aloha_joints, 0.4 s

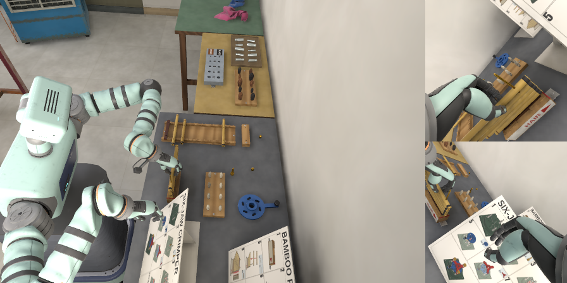R joints 114 93 -64 134 119 -94 89, 448 -203 238, 0 0 -100, 98 19 0, 19, tips 12 24 104, 18 55 105, 3 56 105. L joints 101 46 -69 123 95 -119 131, 500 31 117, 7 3 -100, -100 6 -7, 9, tips 12 -29 104, 18 -50 105, 3 -50 105. Torso joints 138. Base. Camera 594 -561 1063, 6 62 -78, 100 -3 5
[1.768, 0.806, -1.199, 2.138, 1.651, -2.071, 2.293, 0.11, 0.012, -0.029, 0.104, 0.018, -0.050, 0.105, 0.003, -0.050, 0.105, 1.986, 1.622, -1.112, 2.336, 2.079, -1.632, 1.548, 0.24, 0.012, 0.024, 0.104, 0.018, 0.055, 0.105, 0.003, 0.056, 0.105, 0.138, 0.000, 0.000, 0.000]

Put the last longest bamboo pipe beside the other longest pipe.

[1.759, 0.803, -1.205, 2.140, 1.636, -2.068, 2.296, 0.00, 0.013, -0.036, 0.101, 0.017, -0.046, 0.103, 0.003, -0.048, 0.104, 1.986, 1.622, -1.112, 2.336, 2.079, -1.633, 1.548, 0.24, 0.012, 0.024, 0.104, 0.018, 0.055, 0.105, 0.003, 0.055, 0.105, 0.138, 0.000, 0.000, 0.000]
